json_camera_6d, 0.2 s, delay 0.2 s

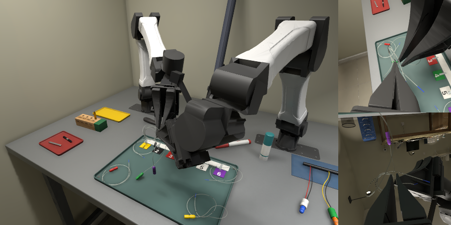R -24 54 493, -18 65 -74, 98 10 -14, 8. L -23 49 463, -63 38 68, 74 3 67, 0. Camera 422, -1 -89 -46
{"right": {"position": [-0.024, 0.054, 0.493], "rotation": [0.017, 0.751, 0.660, 0.984, 0.105, -0.145], "gripper": 0.008}, "left": {"position": [-0.023, 0.049, 0.463], "rotation": [-0.234, -0.924, 0.302, 0.741, 0.032, 0.671], "gripper": 0.000}}

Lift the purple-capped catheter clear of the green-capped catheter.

{"right": {"position": [-0.025, 0.054, 0.491], "rotation": [0.018, 0.752, 0.659, 0.984, 0.105, -0.146], "gripper": 0.008}, "left": {"position": [-0.023, 0.049, 0.463], "rotation": [-0.234, -0.924, 0.301, 0.741, 0.031, 0.671], "gripper": 0.000}}
